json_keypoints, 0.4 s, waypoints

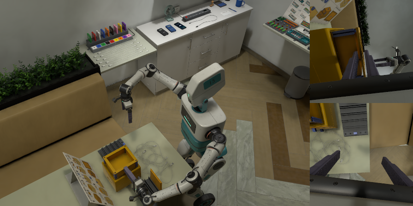R 501 -259 309, 0 0 -100, 0 -100 0, 128. L 643 119 227, 22 -97 0, 0 0 100, 20. Base. Camera 886 1101 1906, -28 -63 -72, -92 39 2
{"right": {"points": [500.7, -258.7, 428.8, 500.7, -184.7, 308.8, 500.7, -332.7, 308.8]}, "left": {"points": [616.1, 236.2, 226.7, 643.0, 119.2, 246.7, 642.9, 119.2, 206.6]}, "base": [0.0, 0.0, 0.000]}

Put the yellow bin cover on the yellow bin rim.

{"right": {"points": [500.5, -258.4, 429.0, 500.5, -184.4, 309.0, 500.6, -332.4, 309.0]}, "left": {"points": [603.6, 242.5, 246.0, 630.4, 125.6, 266.3, 630.4, 125.5, 226.2]}}
